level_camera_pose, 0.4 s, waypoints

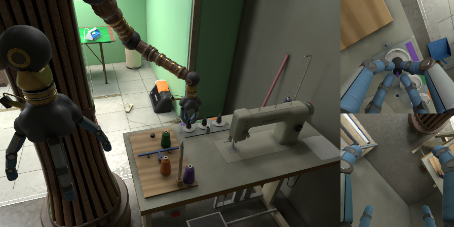R -252 457 418, 0 100 0, 90 0 45, 195, tips 0 -110 179, 109 0 179, 0 109 179, -109 0 179. L 142 929 1192, 1 100 0, -57 0 82, 25, tips 0 22 178, 21 0 179, 0 -22 178, -23 0 179. Base. Camera 1010, 2 60 80, 100 -3 0
R437614355500600500590500545195t500500500i500500500m500500500r500500500 L536732548501600500443500582025t500500500i500500500m500500500r500500500 B500500500

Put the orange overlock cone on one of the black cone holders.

L531721534500600500437500578070t500524500i525500499m500476500r477500499
